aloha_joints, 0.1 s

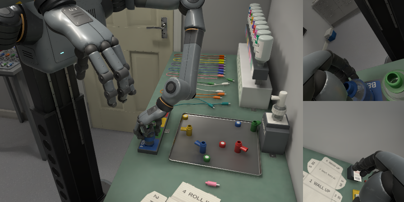R joints 60 98 -34 132 85 -77 56, 516 -253 507, 0 0 -100, 100 0 0, 96, tips 17 -13 122, 29 106 124, 6 107 125, -18 107 121. L joints 75 54 -122 100 -41 36 64, 331 91 68, 0 -1 -100, 66 75 0, 40, tips 17 -18 123, 26 -75 125, 6 -74 124, -13 -42 56. Torso joints 830. Base. Camera 851 -529 729, -53 66 -53, 79 61 -4
[1.307, 0.937, -2.126, 1.747, -0.724, 0.625, 1.120, 0.42, 0.017, -0.018, 0.123, 0.026, -0.075, 0.125, 0.006, -0.074, 0.124, -0.013, -0.042, 0.056, 1.042, 1.707, -0.590, 2.301, 1.483, -1.347, 0.976, 1.00, 0.017, -0.013, 0.122, 0.029, 0.106, 0.124, 0.006, 0.107, 0.125, -0.018, 0.107, 0.121, 0.830, 0.000, 0.000, 0.000]

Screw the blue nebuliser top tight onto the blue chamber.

[1.361, 0.784, -2.123, 1.622, -0.804, 0.881, 0.917, 0.26, 0.019, -0.042, 0.117, 0.025, -0.062, 0.122, 0.006, -0.062, 0.121, -0.013, -0.042, 0.057, 1.042, 1.707, -0.589, 2.301, 1.484, -1.347, 0.975, 1.00, 0.017, -0.013, 0.122, 0.029, 0.106, 0.124, 0.006, 0.107, 0.125, -0.018, 0.107, 0.121, 0.830, 0.000, 0.000, 0.000]
